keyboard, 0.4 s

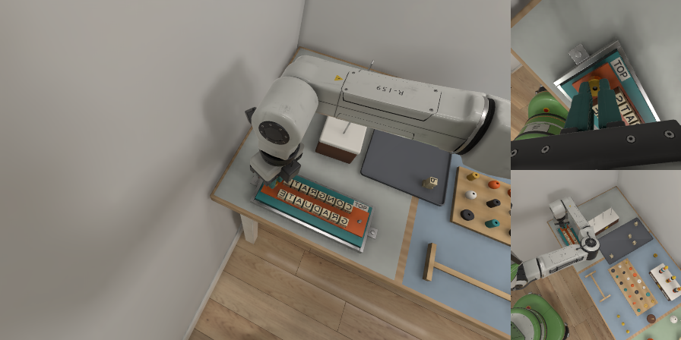R 41 495 217, 0 100 0, 75 0 67, 12. Base. Head 11 64. Camera 1351, 0 90 43, 100 0 0

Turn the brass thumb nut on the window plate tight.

> f10 e20
